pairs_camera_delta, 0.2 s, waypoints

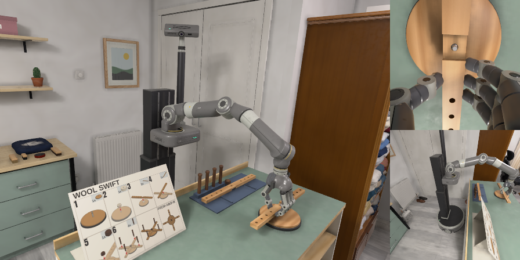R 376 360 1161, -2 97 25, 69 19 -69, 30, tips 0 -31 175, 30 23 178, 0 23 178, -30 23 177. Base. Camera 710, 4 -97 -25

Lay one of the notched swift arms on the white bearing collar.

position x=+0 y=+1 z=+0 rotation rx=+0.5 ry=+0.1 rz=-0.2 grip=-14 thumb thumb_x=+0 thumb_y=+21 thumb_z=-7 index index_x=+0 index_y=-14 index_z=-6 middle middle_x=+0 middle_y=-11 middle_z=-3 ring ring_x=+0 ring_y=-12 ring_z=-4 | base forward=+0 left=+0 turn_left=+0.0
